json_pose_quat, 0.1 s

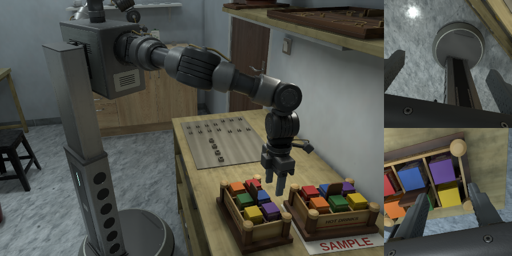R 131 -817 213, 1 -1 -100, -50 -86 0, 53. L 339 190 416, 0 0 -100, 0 -100 0, 110. Base. Camera -519 -1152 770, 61 65 -46, 72 -69 -2
{"right": {"position": [0.131, -0.817, 0.213], "rotation": [0.002, 0.966, -0.260, 0.003], "gripper": 0.053}, "left": {"position": [0.339, 0.190, 0.416], "rotation": [0.000, -1.000, 0.001, 0.000], "gripper": 0.110}, "base": [0.000, 0.000, 0.000]}

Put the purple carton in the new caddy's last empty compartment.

{"right": {"position": [0.103, -0.836, 0.226], "rotation": [0.001, 0.958, -0.285, -0.001]}, "left": {"position": [0.338, 0.190, 0.417]}}
